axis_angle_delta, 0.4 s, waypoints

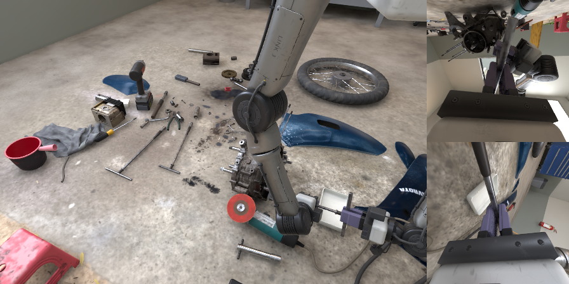R 35 -105 140, -72 49 -49, -54 3 84, 9. L 77 -16 165, -43 -87 -24, 83 -49 26, 10. Base. Camera 541 -349 839, -73 -11 -68, -16 99 0

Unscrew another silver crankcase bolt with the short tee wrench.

right position: -0.1 -0.1 0.1; rotation: 0.91 -0.13 0.39 0.3; gripper: 0.0
left position: 0.0 0.0 -0.1; rotation: 0.44 0.85 0.28 7.1; gripper: 3.0
base: 0.0 0.0 0.0
